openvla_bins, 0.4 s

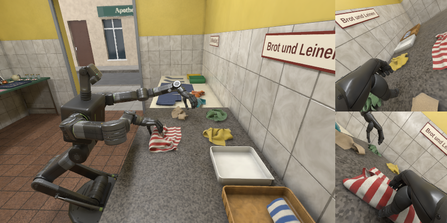R -59 127 1092, 49 77 41, 86 -50 -9, 56, tips 18 -11 123, 21 61 126, 4 59 127, -12 56 121, -28 53 109. L 174 -30 1267, 27 96 3, -49 11 87, 49, tips 15 -15 124, 21 -79 125, 4 -79 126, -12 -80 121, -28 -82 109. Base. Camera 604, -3 -91 -41

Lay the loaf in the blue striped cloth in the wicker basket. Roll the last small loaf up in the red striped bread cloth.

129 126 127 128 128 128 109 128 128 128 128 128 128 128 128 128 128 128 128 128 128 128 128 128 128 128 128 128 132 128 128 128 128 128 128 128 128 128 128 128 128 128 128 128 128 128 128
